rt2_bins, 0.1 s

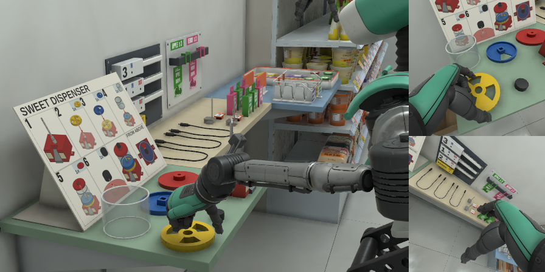R 406 -437 394, 0 0 -100, 100 0 0, 96, tips 15 -12 123, 21 106 124, 4 106 125, -13 107 122, -28 104 102. L 435 315 37, 4 -40 -91, -100 -10 -1, 60, tips 15 4 124, 15 -98 125, 6 -44 75, -10 -40 66, -22 -39 60. Base. Camera -23 1174 539, 43 -85 -30, -89 -45 -1

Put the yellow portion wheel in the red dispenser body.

0 128 128 128 128 128 128 0 128 128 128 128 128 128 128 128 128 128 128 128 128 128 128 128 128 124 128 128 128 98 128 126 128 128 128 128 128 128 128 128 128 128 128 128 128 128 128 128
